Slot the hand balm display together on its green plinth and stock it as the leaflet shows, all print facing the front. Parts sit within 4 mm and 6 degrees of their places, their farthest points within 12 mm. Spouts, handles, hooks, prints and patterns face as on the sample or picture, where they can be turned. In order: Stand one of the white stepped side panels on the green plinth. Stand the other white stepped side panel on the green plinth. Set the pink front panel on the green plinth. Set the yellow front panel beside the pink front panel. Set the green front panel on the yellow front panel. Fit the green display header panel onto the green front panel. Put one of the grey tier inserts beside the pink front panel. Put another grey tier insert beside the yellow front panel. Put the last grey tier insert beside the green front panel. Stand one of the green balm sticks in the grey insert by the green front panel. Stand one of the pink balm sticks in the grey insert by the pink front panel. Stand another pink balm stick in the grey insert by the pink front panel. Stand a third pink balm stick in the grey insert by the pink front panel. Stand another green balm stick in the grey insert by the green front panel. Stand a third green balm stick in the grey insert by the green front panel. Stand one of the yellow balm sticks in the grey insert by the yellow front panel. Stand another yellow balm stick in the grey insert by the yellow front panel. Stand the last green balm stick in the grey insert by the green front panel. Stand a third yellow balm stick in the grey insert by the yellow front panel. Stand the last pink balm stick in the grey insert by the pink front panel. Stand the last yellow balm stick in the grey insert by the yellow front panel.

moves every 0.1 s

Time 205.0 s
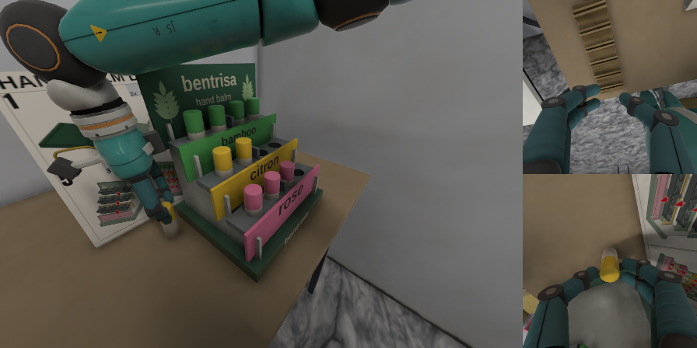C534 R456557309511599506448500585031t500475645i512524646m488524647e523484310 L394489213499600499585502552026t500522645i512479646m488479647e395442139 E470533

Rt500504500i500496500m500495500
Rt500504500i500496500m500495500
Rt500504500i500496500m500495500
Rt500504500i500496500m500495500
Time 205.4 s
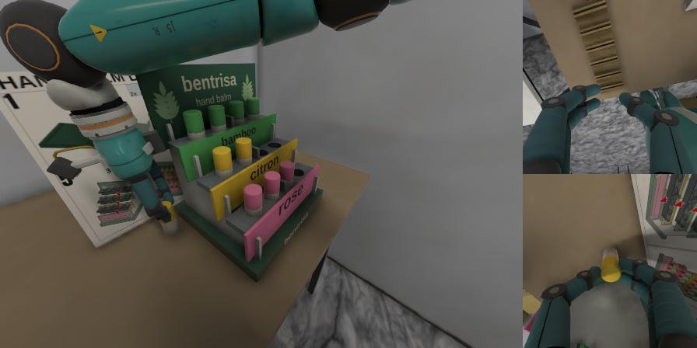C534 R456557309511599507448500585023t500480645i512520646m488519647e522484310 L394489213499600499585502552026t500522645i512479646m488479647e395442139 E470533

R500499500t500499500i500496500m500498500
R500494500t500501500i500501500m500499500
R499487500t500505498i500498499m500496498
R498475499t500510497i500495498m500494498
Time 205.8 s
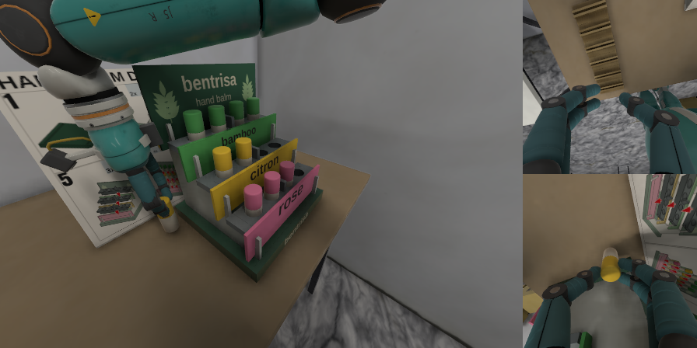C534 R456554309511599507448500585022t500480645i512519646m488518647e523482311 L394489213499600499585502552026t500522645i512479646m488479647e395441139 E470533

R498463498t500512496i500492497m500492497
R496449497
R493440494500502500500t500510497i500492498m500491497
R488436491500508500500
